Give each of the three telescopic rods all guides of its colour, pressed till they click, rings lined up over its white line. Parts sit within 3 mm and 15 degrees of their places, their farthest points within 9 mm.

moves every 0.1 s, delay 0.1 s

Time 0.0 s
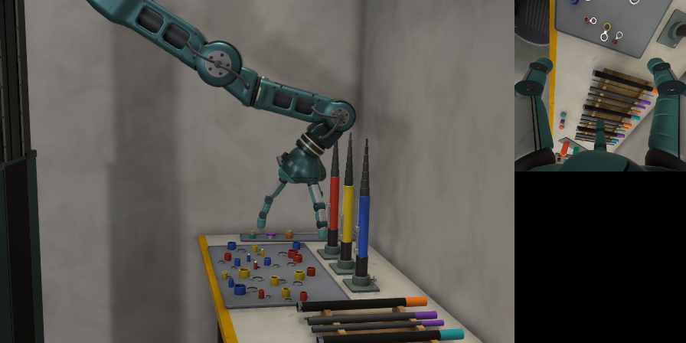C510 R522586589500600500600500495148t500416653i573542653m427542653e479503589

hold
R500503500e500503500
R500509500e500509500
R500517500e501516500
R500523500e503516500
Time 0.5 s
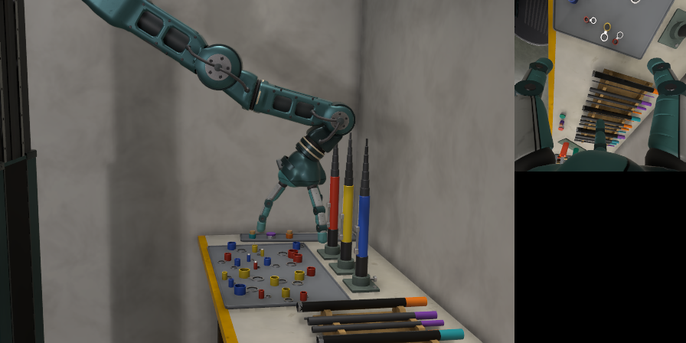C510 R522589589500600500600500495148t500416653i573542653m427542653e479505589

R500527500e509507500
R501524500e506511500
R501521500e502518500
R501520500e499524500
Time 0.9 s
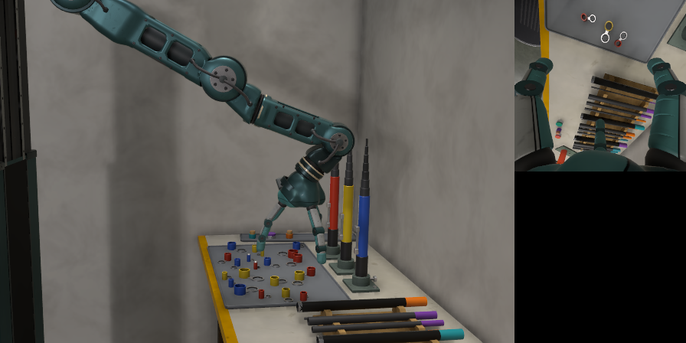C510 R522600589500600500600500495148t500416653i573542653m427542653e481510589

R500516500e491536500
R500508500e491527500
Re497509500
hold
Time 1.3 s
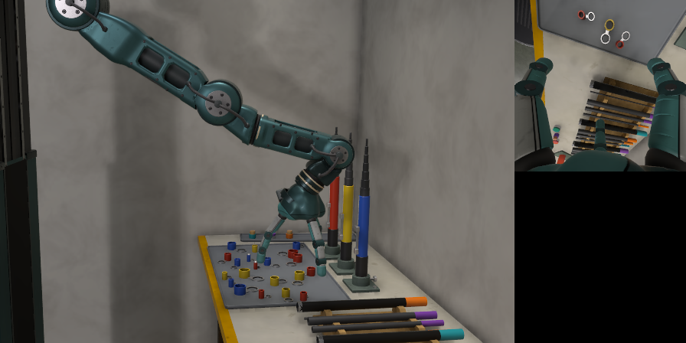C510 R522605589500600500600500495148t500416653i573542653m427542653e478523589

hold
hold
R497504501501495500500t500502500i499499500m501499500
R495509503501487499500t500507500i494497500m506497500
R490516505502476499500t500512500i490494500m510494500
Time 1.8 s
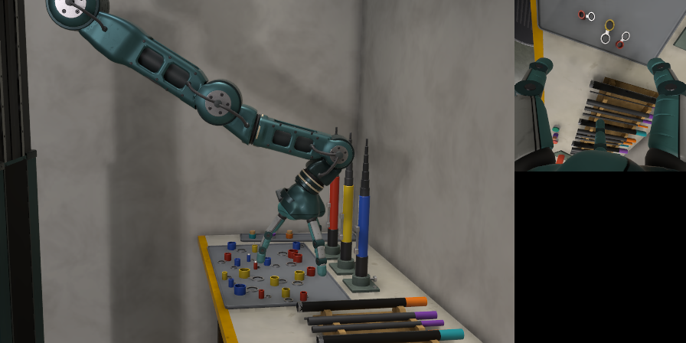C510 R522606589500600501600500498148t500416653i573542653m427542653e478523589

R484521508503466499500t500511500i490494500m510494500
R478524511503460498500t500508500i491495500m509495500
R471522513502457498500t500505500i491495500m509495500
R465516513501457498500t500504500i491495500m509495500
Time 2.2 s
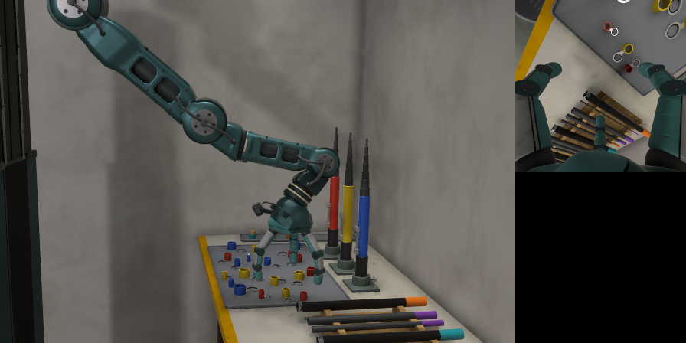C510 R515614593501600505590497543124t500429653i561535653m439535653e468535593

R459509513499459498500t500505500i491495500m509495500
R454502514498462498500t500507500i491495500m509495500
R450496515498464498500t500508500i490495500m510494500
R450492514497467498500t500508500i490494500m510494500
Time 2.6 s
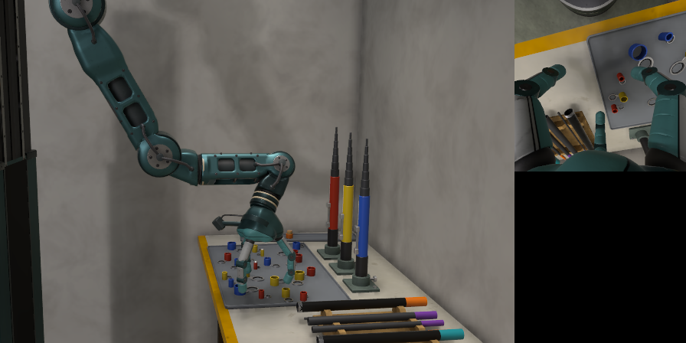C510 R498619598500600504548496587104t500435653i551529653m449529653e442553597

R454491513497471498500t500508500i490494500m510494500
R467493510498479499500t500508500i490494500m510494500
R480495506499488500500t500508500i489494500m511494500
R491498503500494500500t500509500i489494500m511494500
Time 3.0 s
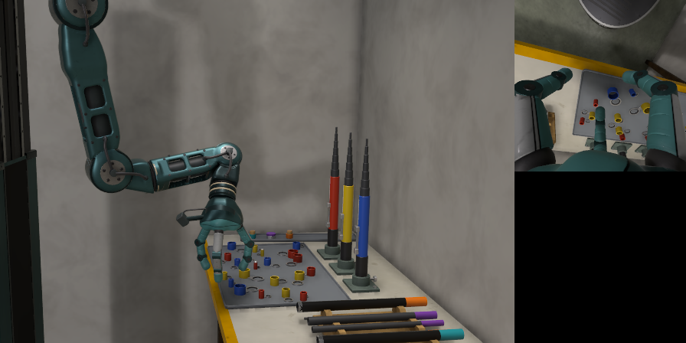C510 R478615603502600500508499600080t500446653i539523653m461523653e418559594

R498500501t500511500i489494500m511494500
Rt500512500i495497500m505497500
Rt500513500i495497500m505497500
Rt500513500i496498500m503498500
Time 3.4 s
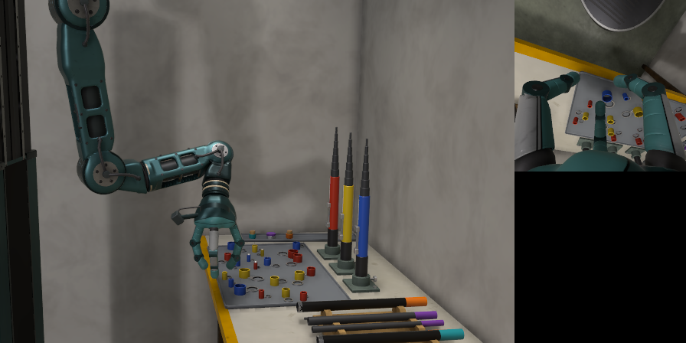C510 R476614604502600500502500600053t500458653i528516653m473516653e416560593

Rt500503499i495497499m505497499
Rt500508497i486492495m514492495
Rt500503500i499500500m501500500
Rt500506499i495497498m505497498
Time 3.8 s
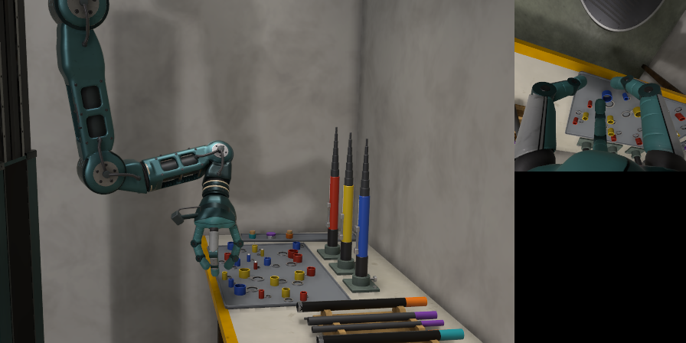C510 R476614604502600500502499600038t500468652i521512652m478512652e416560593

R500500499t500501501i506504502m494504502 B500500501
hold
B500500502
R500500500500501500500 B500500503
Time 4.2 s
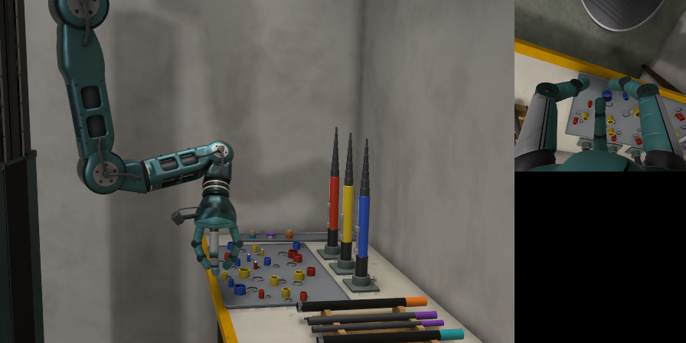C510 R476614604502600501502499600035t500472652i521512652m478512652e416560593

R500500499 B500500504
B500500505
R500500498 B500500505
R500500497500501500500 B500500506
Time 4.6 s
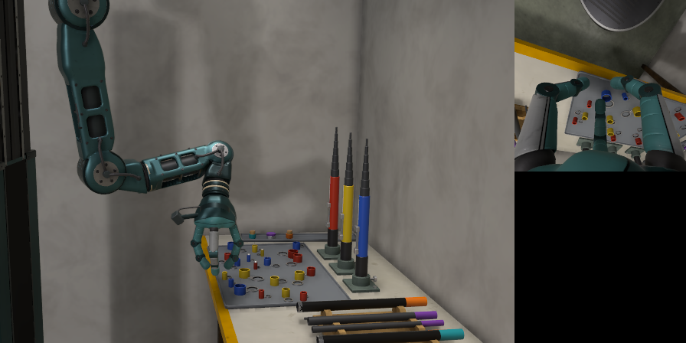C510 R476614605502600501502499600038t500472652i523514652m477514652e416560594

R500500497 B501500506
R500500497500501500500 B501500507
R501500496500501500500 B500500507
R501500496500501500500 B500500508
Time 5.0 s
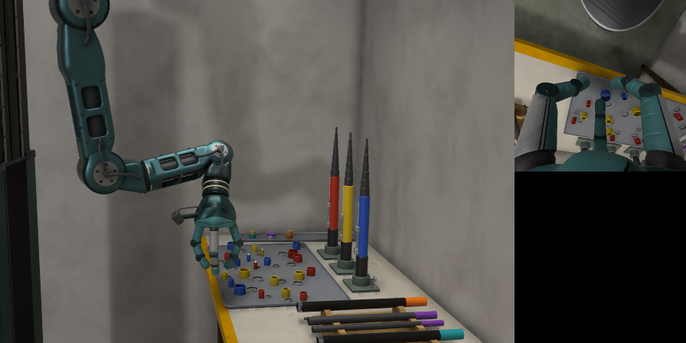C510 R476614605502600501502499600038t500472652i523514652m476514652e416560594

R500500496500502500500 B500500508
R500500495 B500500509
R500500495500502500500 B500500510
R500500495 B501500511
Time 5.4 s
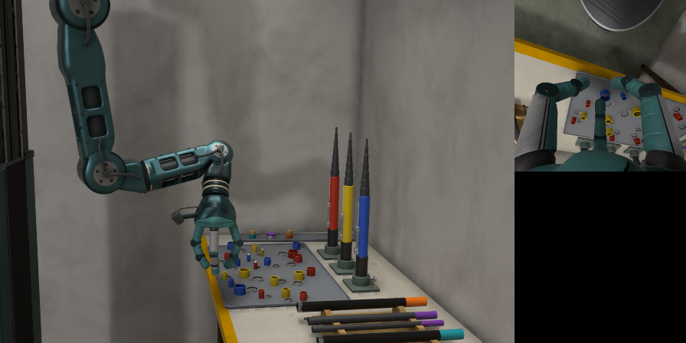C510 R476615605502600501501499600038t500472652i523514652m476514652e415560594

R501500494500502500500 B501500511
R501500493500502500500 B500500511
R501500494500502500500 B500500512
R500500493500502500500 B500500512
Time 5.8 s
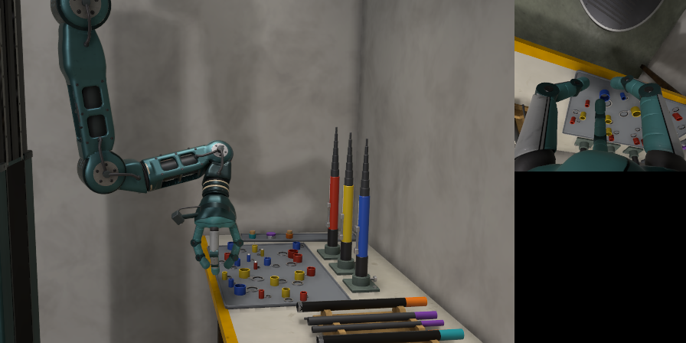C510 R476615605502600501501499600038t500472652i523514652m476514652e415560595

R501499493500503500500 B501500513
R501500493500503500500 B501500514
R501500493500502500500 B500500515
R501500492499502500500 B500500514
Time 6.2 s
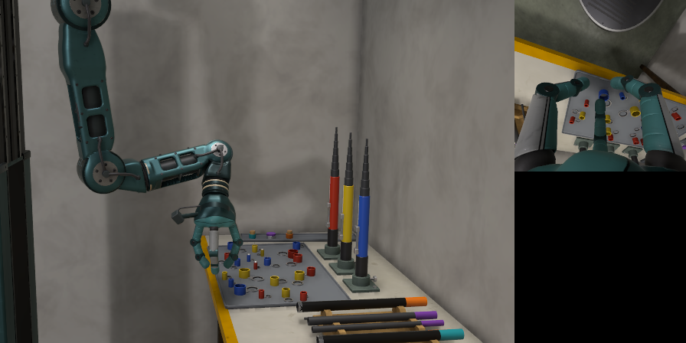C510 R476614606502600501501499600038t500472652i523514652m476514652e415560595

R501499491499503500500 B501500515
R501500491500503500500 B501500516
R501500491500503500500 B500500516
R501500491500503500500 B500500516
